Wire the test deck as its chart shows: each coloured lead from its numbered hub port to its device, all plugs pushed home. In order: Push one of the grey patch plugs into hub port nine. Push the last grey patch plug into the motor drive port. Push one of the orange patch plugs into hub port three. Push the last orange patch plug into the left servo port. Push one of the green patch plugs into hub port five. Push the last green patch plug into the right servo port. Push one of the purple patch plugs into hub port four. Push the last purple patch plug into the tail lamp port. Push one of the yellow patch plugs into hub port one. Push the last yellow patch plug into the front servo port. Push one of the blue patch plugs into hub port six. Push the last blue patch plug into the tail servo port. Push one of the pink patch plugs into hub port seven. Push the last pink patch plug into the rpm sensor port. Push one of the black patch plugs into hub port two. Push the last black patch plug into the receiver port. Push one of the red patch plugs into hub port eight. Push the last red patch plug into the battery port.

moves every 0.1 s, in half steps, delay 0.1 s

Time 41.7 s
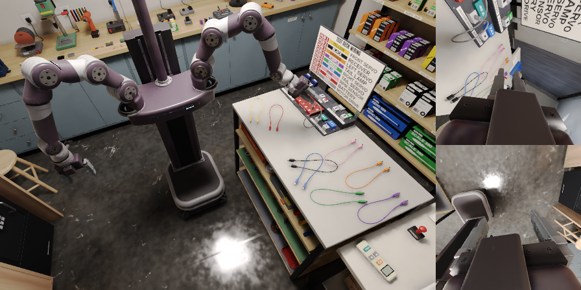C551 R331718386500600500407500463094e352600412 L607691465579553470553416489020e528601486

L500512474449450514500
L499512472449450514500
L499514472450450512500
L499516472450450512500
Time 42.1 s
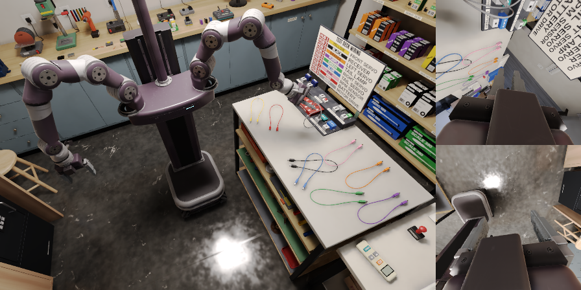C551 R331718386500600500407500463094e352600412 L607694457584551481553430547020e528604478

L499514472450450512500
L498514470452450513500
L499514469455450513500
L498516466453450515500
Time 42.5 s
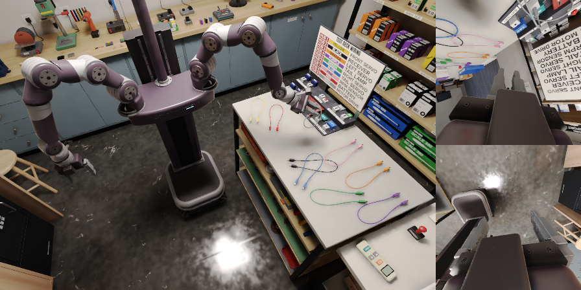C551 R331718385500600500407500463094e352600412 L608698451584554493533459585020e528607469

L500518464456452514500
L500518464463456512500
L498518466470464510500
L498512473478476509500
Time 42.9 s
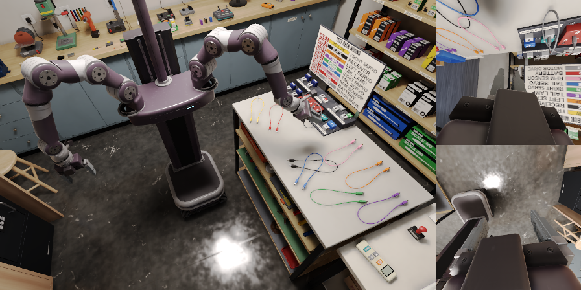C551 R331718385500600500407500463094e352600412 L608702442579561503503491600020e528610460

L499508482486484505500
L500502493493492502500
hold
hold
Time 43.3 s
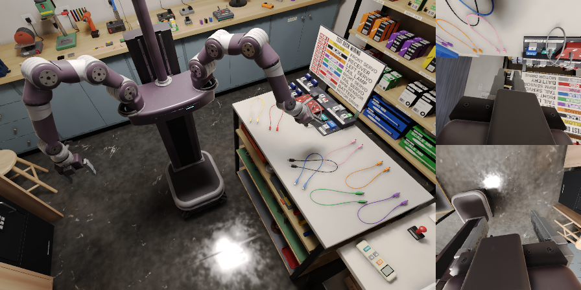C551 R331718385500600500407500463094e352600412 L608704439577564506493500600020e528612457

hold
L499500502 B503502500
B511507499
B522514499
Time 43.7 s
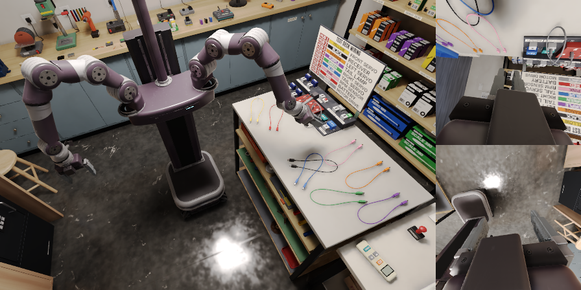C551 R331718385500600500407500463094e352600412 L608703438577564505493500600020e529612456

B532521499
B541527498
B548531497
B552533497
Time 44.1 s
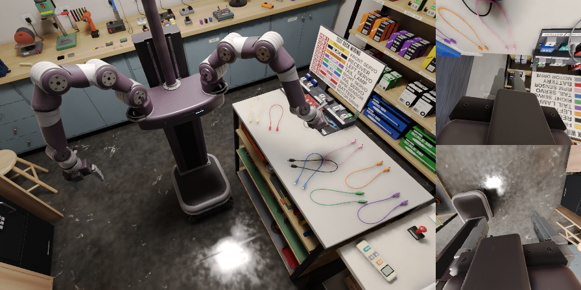C551 R346718375500600500407500463094e365600404 L623704427577564505494500600020e541612447

B552533497
B550533498
B544529498
L498496506 B537524498
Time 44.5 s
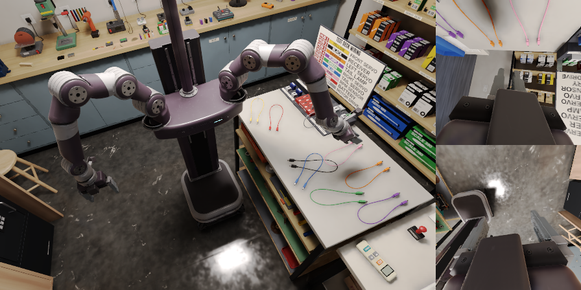C551 R367718360500600500407500464094e385600389 L644704410577564505494499600020e563612431

B529519498
B517511499
hold
hold
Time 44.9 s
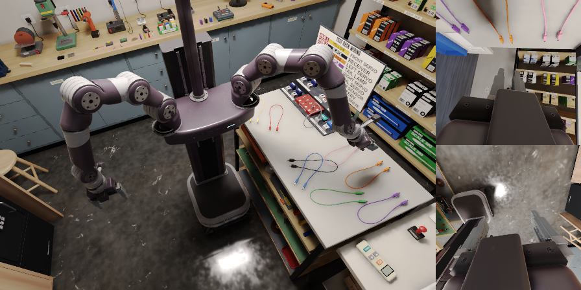C551 R377717354499600500406499465094e397599381 L655705402576564504495499600020e575611422

hold
hold
hold
hold
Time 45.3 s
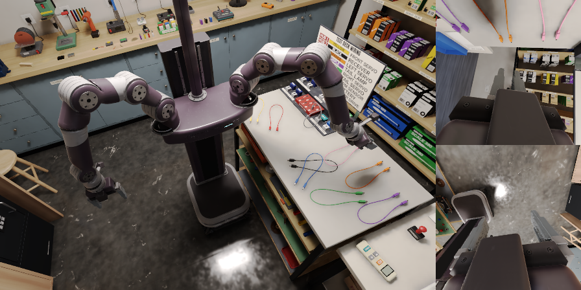C551 R375718354500600500406500465094e397600381 L653704403577564504495500600020e575612422

hold
hold
L516514505501494496526
L539534502502488491500
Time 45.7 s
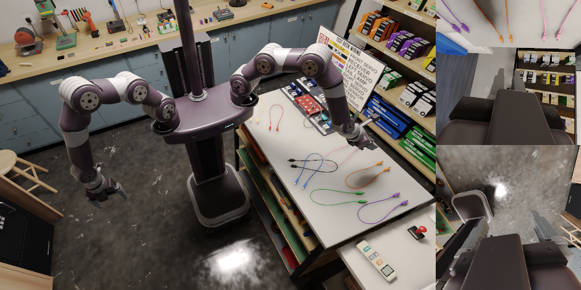C551 R376718354500600500407500465094e397600380 L654704402577564505494500600020e575612422

L562554502503476487500
L573564503502464484500
L572574505500460490500
L565572504500464497500
